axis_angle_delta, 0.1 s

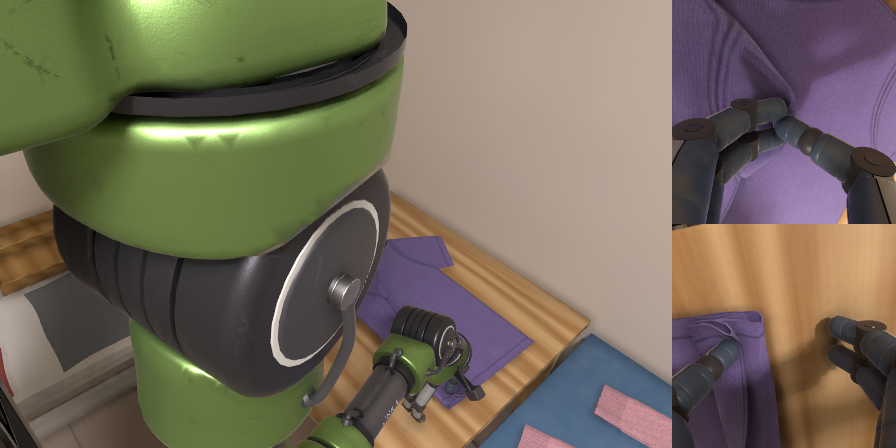R 483 -141 21, 0 0 -100, -100 8 -1, 64, tips 0 -41 145, 12 40 147, -12 40 147. L 606 157 50, 25 2 -97, 97 8 25, 0, tips 0 3 139, 12 -7 143, -12 -6 143. Base. Camera -9 -394 819, 53 57 -63, 76 -65 5

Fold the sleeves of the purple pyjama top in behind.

right position: 0.0 0.0 0.0; rotation: 0.01 1.00 -0.09 0.1; gripper: 6.5; thumb: 0.0 0.0 0.0; middle: 0.0 0.1 0.0
left position: -0.3 0.0 0.9; rotation: 0.08 -1.00 0.00 7.3; thumb: 0.0 -1.7 -1.1; index: 0.0 1.8 -0.9; middle: 0.0 1.7 -0.9
base: 0.0 0.0 0.0
